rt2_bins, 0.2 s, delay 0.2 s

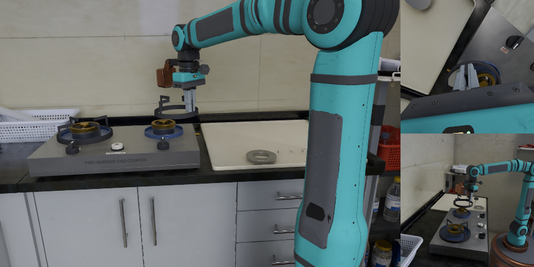R 560 236 169, 0 -1 -100, -70 72 -1, 6. Camera -461 302 402, 95 -9 -30, -10 -99 -2

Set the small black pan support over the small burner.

0 128 131 115 128 128 128 255
